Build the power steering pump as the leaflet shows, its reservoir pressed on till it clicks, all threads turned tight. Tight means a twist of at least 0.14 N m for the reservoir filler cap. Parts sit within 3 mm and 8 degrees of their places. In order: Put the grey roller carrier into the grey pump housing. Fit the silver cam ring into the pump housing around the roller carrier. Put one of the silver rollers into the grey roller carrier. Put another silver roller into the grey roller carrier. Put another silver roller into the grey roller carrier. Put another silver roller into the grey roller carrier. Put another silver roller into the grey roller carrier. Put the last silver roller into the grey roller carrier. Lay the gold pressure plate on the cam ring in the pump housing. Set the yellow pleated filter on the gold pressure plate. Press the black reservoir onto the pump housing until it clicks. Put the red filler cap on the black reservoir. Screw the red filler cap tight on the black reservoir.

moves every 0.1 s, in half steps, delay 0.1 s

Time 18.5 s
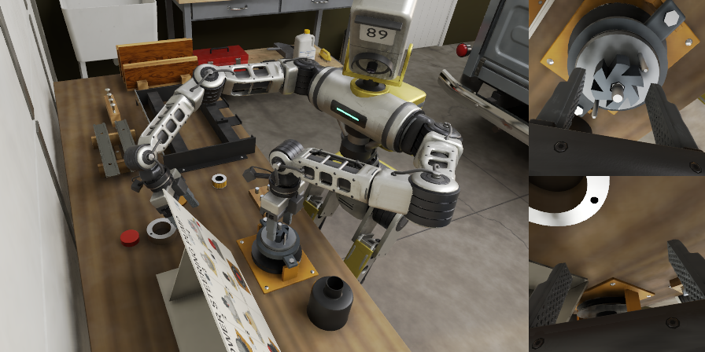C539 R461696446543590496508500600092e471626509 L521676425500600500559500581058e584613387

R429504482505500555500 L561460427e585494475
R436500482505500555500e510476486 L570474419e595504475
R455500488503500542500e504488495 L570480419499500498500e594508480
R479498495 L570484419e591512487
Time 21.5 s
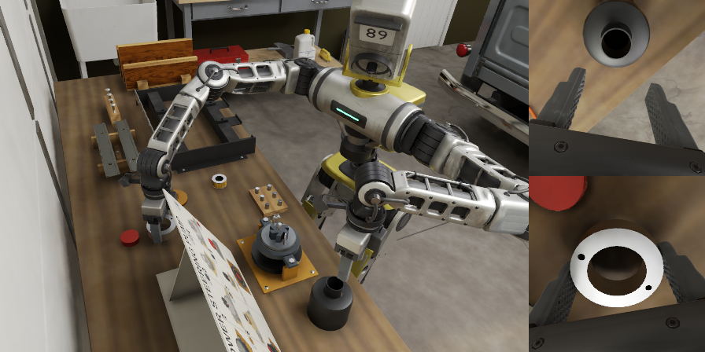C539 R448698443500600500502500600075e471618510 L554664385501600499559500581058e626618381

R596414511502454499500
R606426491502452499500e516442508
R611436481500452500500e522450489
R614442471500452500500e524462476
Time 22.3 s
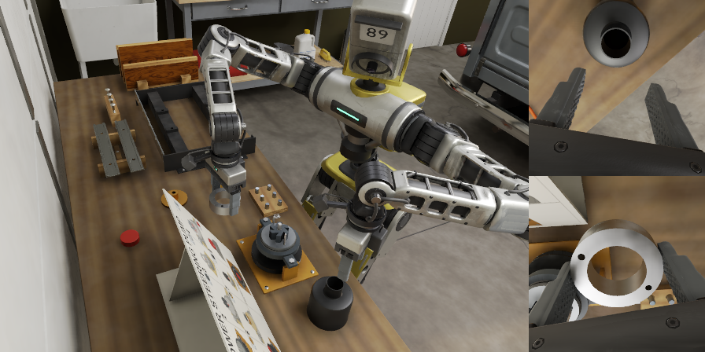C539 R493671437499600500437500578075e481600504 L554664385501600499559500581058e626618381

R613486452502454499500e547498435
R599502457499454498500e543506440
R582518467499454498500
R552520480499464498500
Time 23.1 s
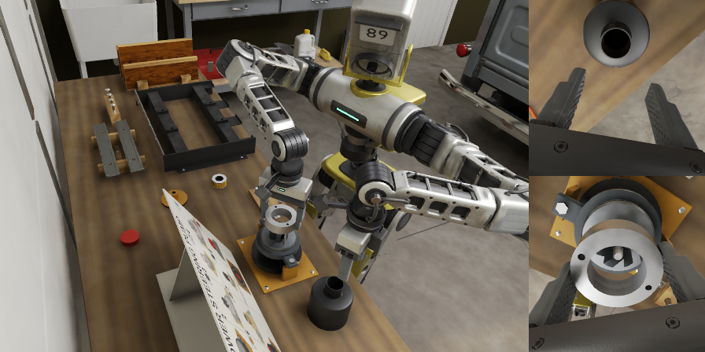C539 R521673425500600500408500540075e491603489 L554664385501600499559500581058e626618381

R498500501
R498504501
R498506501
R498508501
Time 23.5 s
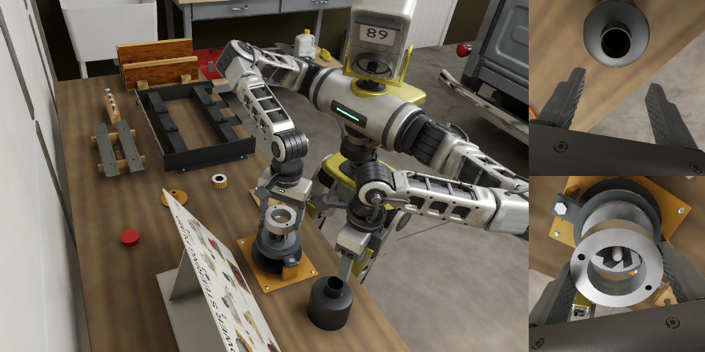C539 R521674425500600500408500540075e491603489 L554664385501600499559500581058e626618381

R498508501
R500508500
R500508500
R500508500
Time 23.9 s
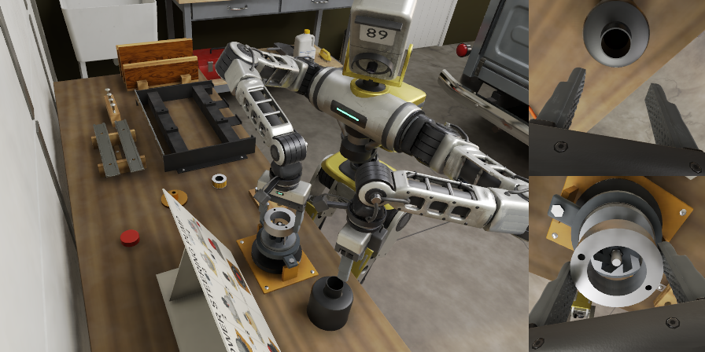C539 R521676425500600500408500540075e491604489 L554664385501600499559500581058e626618381

R500508500
R500508500
R500506500
R500506500
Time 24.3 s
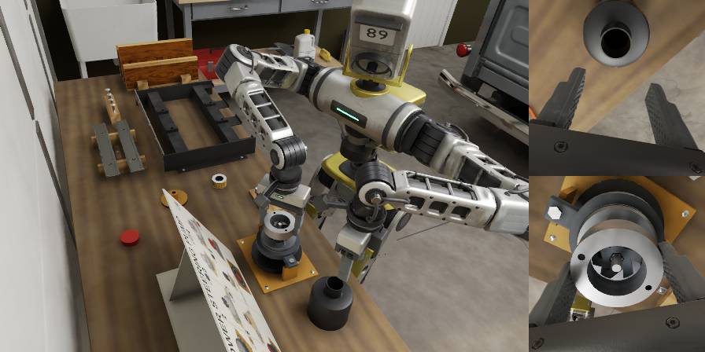C539 R521679425500600500408500540075e490606488 L554664385501600499559500581058e626618381

R500508500
R500508500
R500508500
R501508502
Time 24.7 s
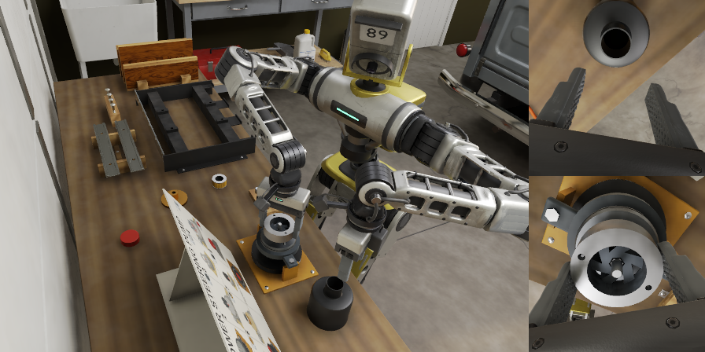C539 R521681425500600500408500540075e490607488 L554664385501600499559500581058e626618381

R500508500
R500506500
R500506500
R500508500
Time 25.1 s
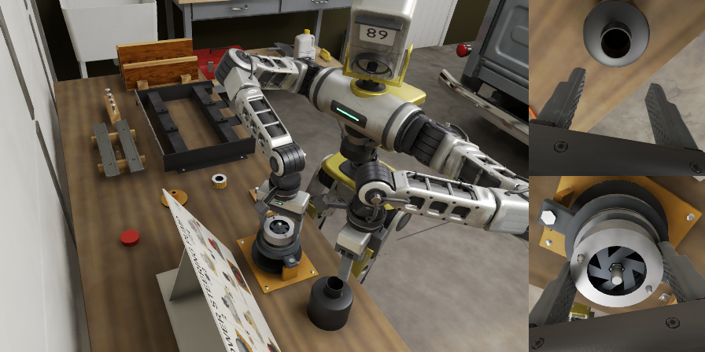C539 R521683425500600500408500540075e490608487 L554664385501600499559500581058e626618381

R500506500
hold
hold
R500502500500498500514 L500500500500500500466
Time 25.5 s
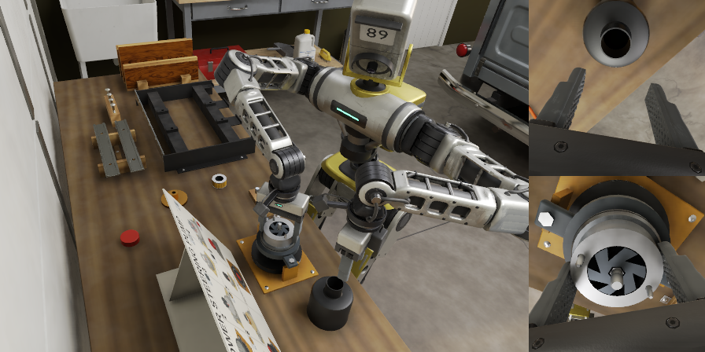C539 R521684425500600500408500540075e490608487 L554664385501600499559500581058e626618381

hold
hold
hold
hold
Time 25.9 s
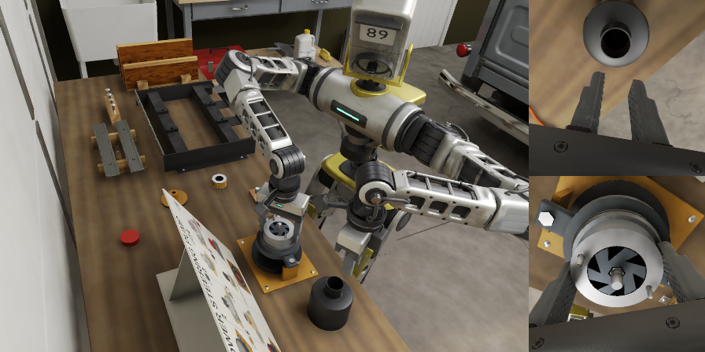C539 R521684425500600500408500540089e490608487 L554664385501600499559500581024e626618381

hold
R501476502
R501436502
R477424516500510500500e490458534 L492502520
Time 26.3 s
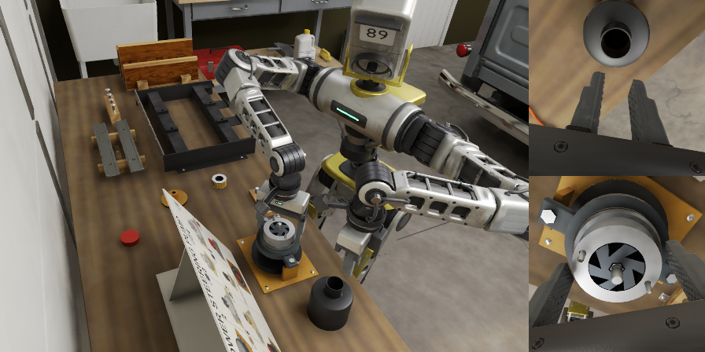C539 R520676426500600500408500540089e490606488 L554664386501600499558500581024e626618381

R435448543500526500500e466462563 L475504554
R402484566500536500500e448476583 L456510587
R394512575499540498500 L448514603
R395528574500540500500 L447518608e418478501
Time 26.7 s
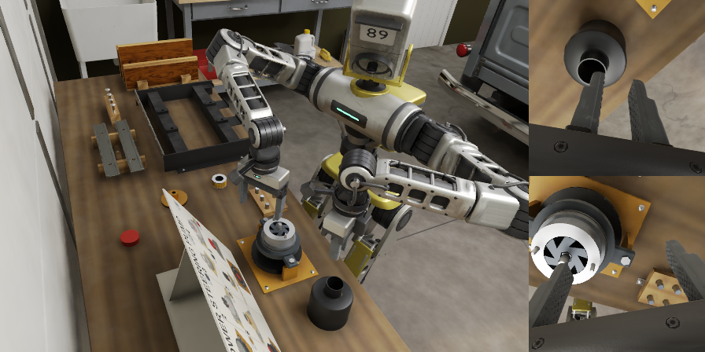C539 R503673438500600499420501560089e481600504 L547666402501600499559500581024e615616381

R399536571500540500500 L448522610501500502500e408480508
R399540571500540500500 L448524610e403482515
R397542570501538502500 L448526610e396488522
R397544570503538500500 L448530607e393492532
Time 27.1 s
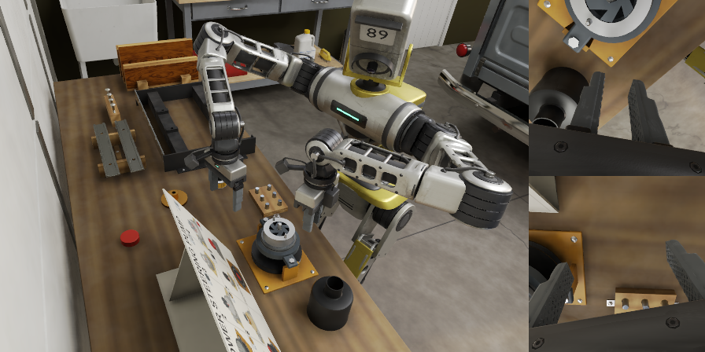C539 R481681453500600499441501581089e472604522 L535671426500600499559501581024e593612384

R400546570500540500500 L448534607e393500539
R402546569500540500500e478540567 L448538607e392506549
R401544567500540500500e480546563 L449542604e397512558
R409538562501540502500e487538551 L451548598e404520565
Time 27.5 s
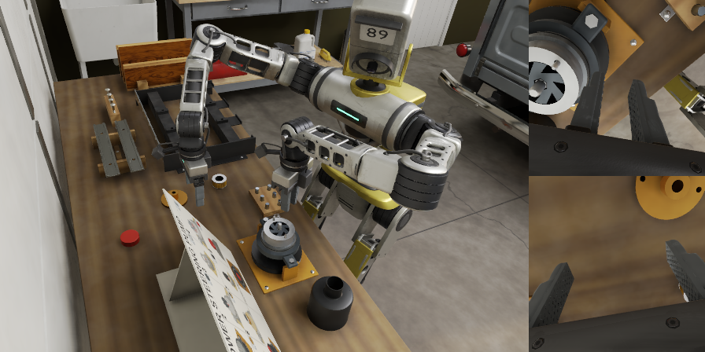C539 R459691468501600499468501595089e467612536 L524679449500600499559501581024e570612395

R425528553501538502500e493534542 L455556593e414528565
R449518536500530500500e494528529 L462560578e431532561
R477508516e498514514 L471560557
Re500502503 L483546534
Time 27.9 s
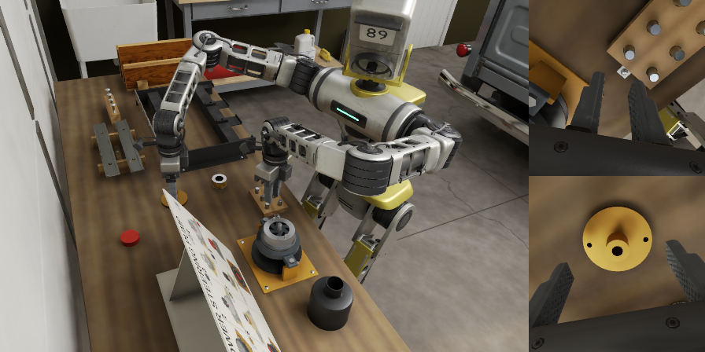C539 R448695477501600499489501599089e466618543 L516692466501600499559500581024e554619408

R500498497501500502500 L493522515
hold
hold
hold
hold
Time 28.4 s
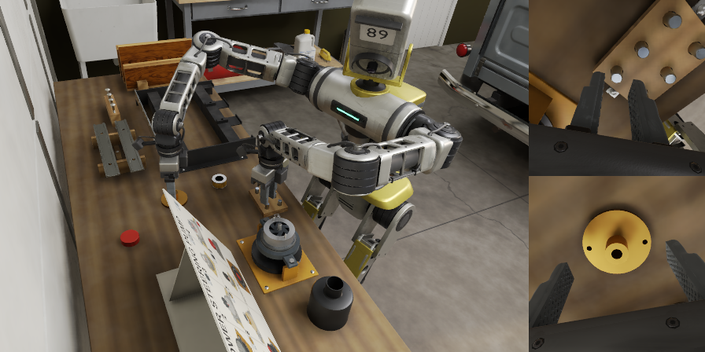C539 R448695476500600500489500599089e466618542 L515695468500600499559500581024e552620409

L499510498
L499522498
L500526500
L501520502
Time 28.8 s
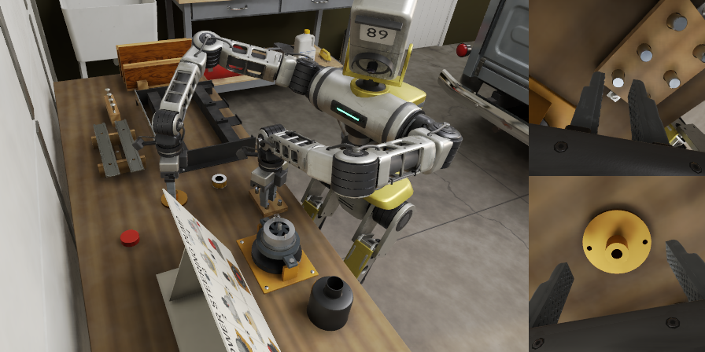C539 R448695476500600500489500599089e466618542 L515698468500600499559500581024e552623410

L500510500501500502500
hold
hold
hold
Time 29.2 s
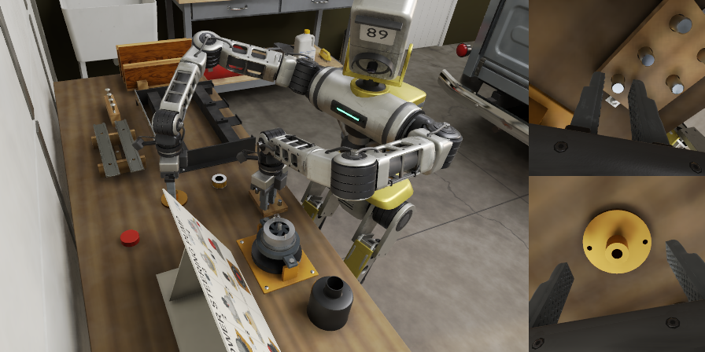C539 R448695476500600500489500599089e466618542 L515700468499600500559500581024e552623409

L500500500500500500484
hold
hold
hold
L500496500
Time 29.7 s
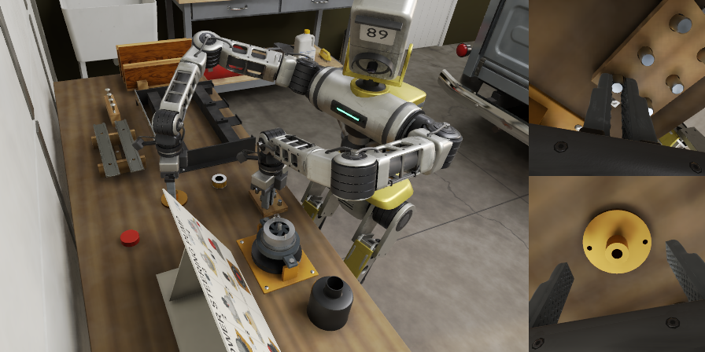C539 R448695476500600500489500599089e466618542 L515700468499600500559500581011e552623409

L500474500500500500497
L501446494500502500497
L504426468500514500497
L506418439500528500497
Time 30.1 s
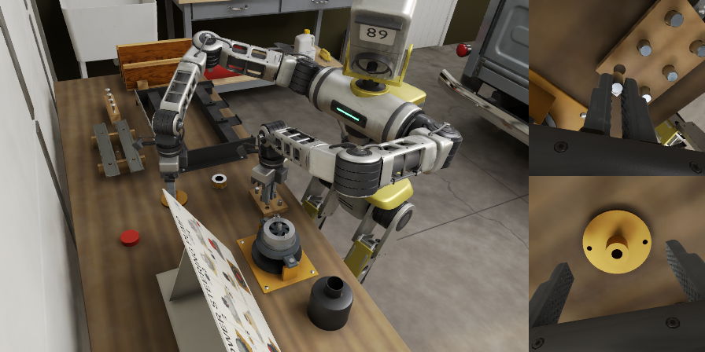C539 R448695476500600500489500599089e466618542 L515690465499600500562500578011e555619406

L507416419500534500497
L508420414499534498497e563464453
L510428410499534498497
L510438407500534500497
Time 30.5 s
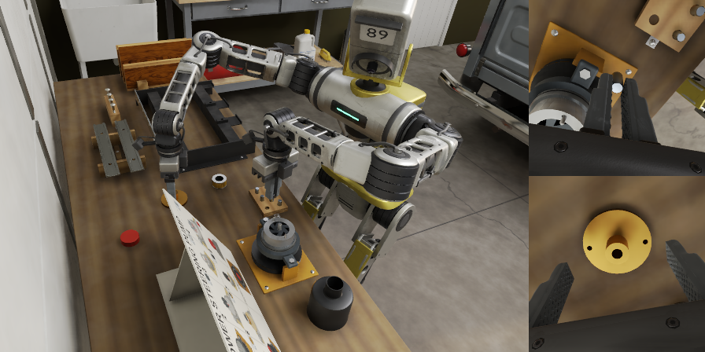C539 R448695476500600500489500599089e466618542 L517672447499600500580500560011e569612396

L509466405500534500497
L508498411498532501497
L505524445499520498497
L502536482499508498497
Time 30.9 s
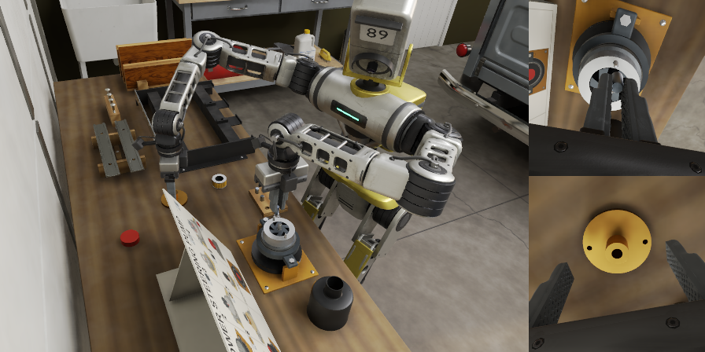C539 R448695476500600500489500599089e466618542 L519670429499600500591500542011e579614389

L498524501498502501497
L500510503498500501497
L500500500500498500497
L500500500500498500497
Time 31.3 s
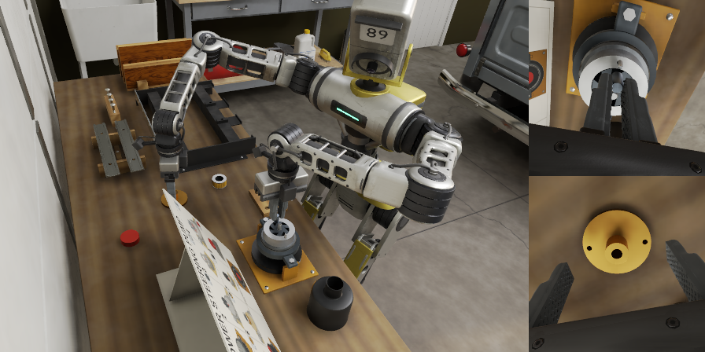C539 R448695476500600500489500599089e466618542 L519673429499600500591501542011e579616388

L500500500500500500497
L500500500500500500497
L500504500500500500497
L502508499500500500497e502500499
L502510499500500500497e502500499
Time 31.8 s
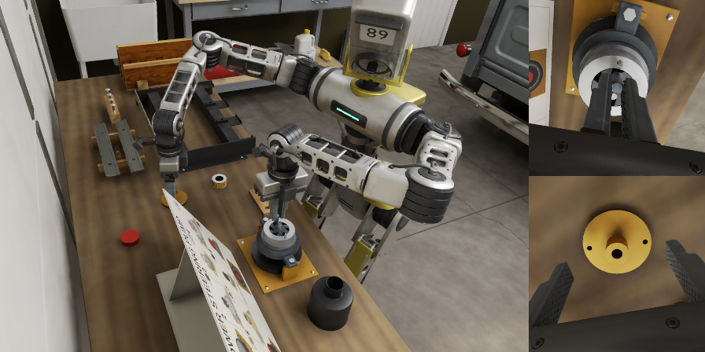C539 R448695476500600500489500599089e466618542 L519674429499600500591501542011e579616388

L500510500500500500497
L500512500502500499497
L500512500
L500510500500500500500
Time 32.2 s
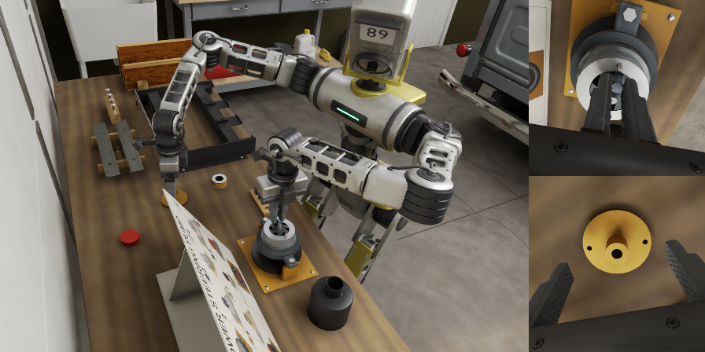C539 R448695476500600500489500599089e466618542 L519677429500600501591500542011e579617388

L500510500
L500510500500500500497
L500510500500500500497
L500506500500500500497
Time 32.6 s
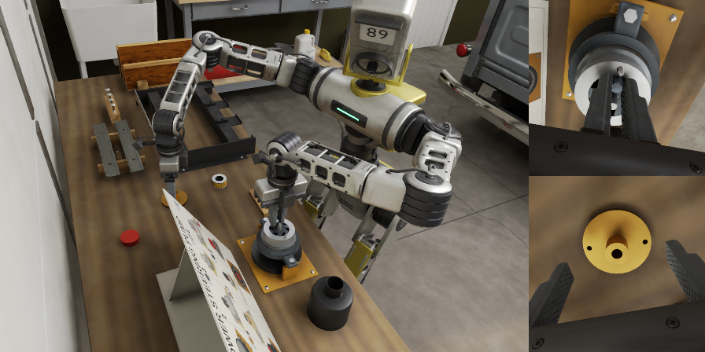C539 R448695476500600500489500599089e466618542 L519679429500600500591500542011e578618388

L500502500500500500497
L500500500500500500497
hold
L500500500500500500513
hold
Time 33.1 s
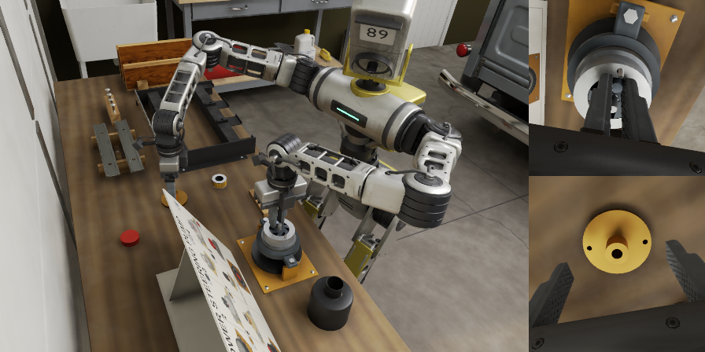C539 R448695476500600500489500599089e466618542 L519679429500600500591500542024e578618388

hold
hold
L500496500
L500476500
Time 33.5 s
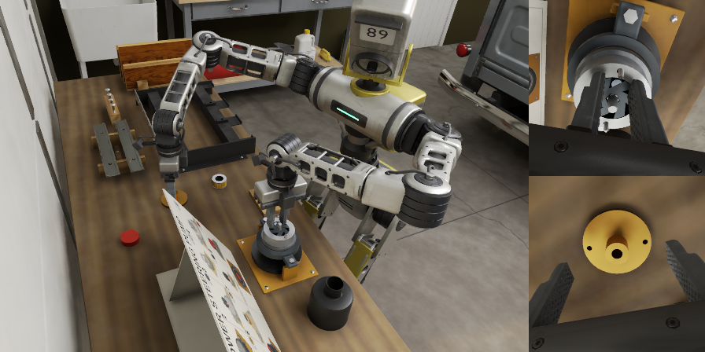C539 R448695476500600500489500599089e466618542 L519679429500600500591500542024e578618388

L500458507
L505462545e484472516
L511482585e464474528
L513518606e447492535
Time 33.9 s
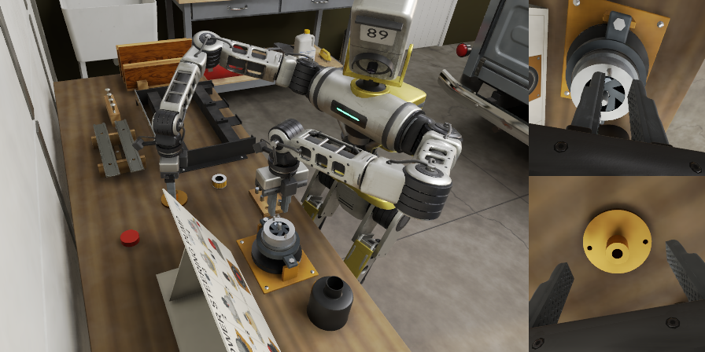C539 R448695476500600500489500599089e466618542 L520672439500600500591500542024e575613391

L513548606e439510538
L514566603
L513572598
L511576592500500500500
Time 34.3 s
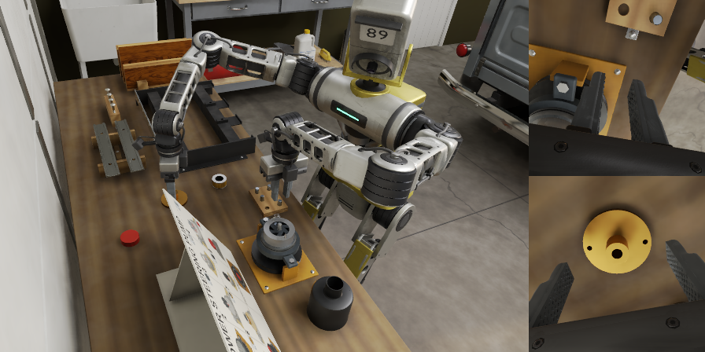C539 R448695476500600500489500599089e466618542 L523687463500600500591500542024e561617401

L510576581
L506566547
L502548516
L500526500
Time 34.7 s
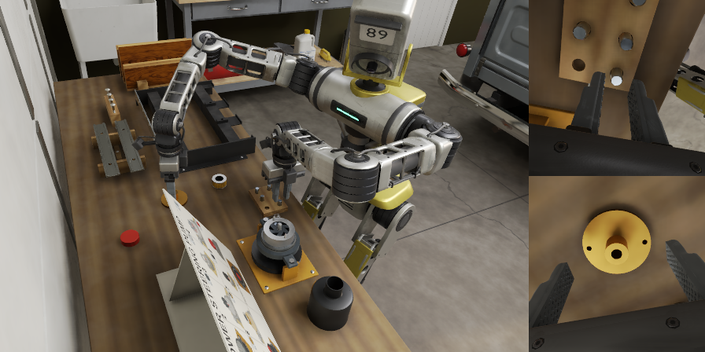C539 R448695476500600500489500599089e466618542 L525699472500600500591500542024e552625408

hold
hold
hold
L500500500500502500484
hold
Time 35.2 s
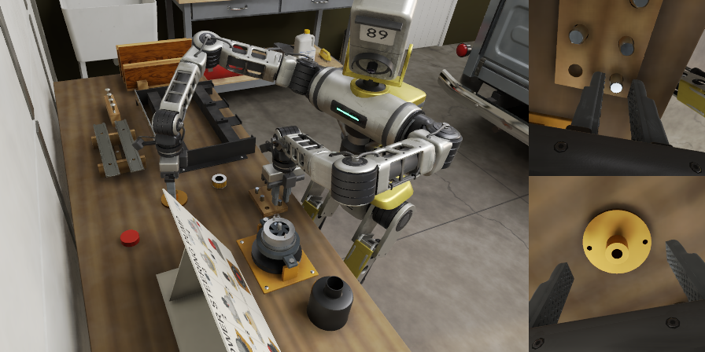C539 R448695476500600500489500599089e466618542 L525700472500600500591500542011e553626408

L500500500
hold
L500484500500498500497e501484502
L500458500500498500497
